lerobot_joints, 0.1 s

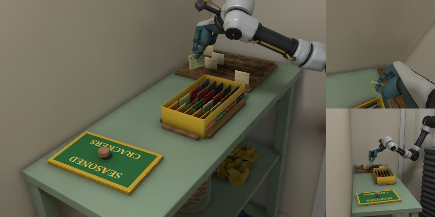R joints 15 14 102 -19 -84 73, 514 -392 138, 36 4 -93, 34 -93 9, 0, tips 15 37 124, 17 53 125, 6 45 63, -10 42 56, -22 42 51. Torso joints 428. Base. Camera 483 716 589, 11 -86 -50, -99 -10 -5
{"j1.pos": 15.2, "j2.pos": 13.8, "j3.pos": 101.5, "j4.pos": -19.4, "j5.pos": -83.5, "j6.pos": 72.5, "grip.pos": 0, "thumb_x.pos": 15.3, "thumb_y.pos": 37.4, "thumb_z.pos": 123.6, "index_x.pos": 16.6, "index_y.pos": 52.9, "index_z.pos": 125.5, "middle_x.pos": 6.4, "middle_y.pos": 45.4, "middle_z.pos": 62.8, "ring_x.pos": -9.9, "ring_y.pos": 42.1, "ring_z.pos": 56.1, "little_x.pos": -21.8, "little_y.pos": 41.5, "little_z.pos": 50.7, "t1.pos": 427.9, "forward.pos": 0.0, "left.pos": 0.0, "turn_left.pos": 0.0}

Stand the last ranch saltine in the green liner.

{"j1.pos": 14.5, "j2.pos": 10.0, "j3.pos": 105.0, "j4.pos": -16.8, "j5.pos": -82.1, "j6.pos": 62.4, "grip.pos": 0, "thumb_x.pos": 17.0, "thumb_y.pos": 48.3, "thumb_z.pos": 119.8, "index_x.pos": 18.3, "index_y.pos": 42.2, "index_z.pos": 121.0, "middle_x.pos": 6.5, "middle_y.pos": 45.0, "middle_z.pos": 63.1, "ring_x.pos": -10.4, "ring_y.pos": 41.6, "ring_z.pos": 56.8, "little_x.pos": -21.4, "little_y.pos": 41.5, "little_z.pos": 50.5, "t1.pos": 427.9, "forward.pos": 0.0, "left.pos": 0.2, "turn_left.pos": 0.0}
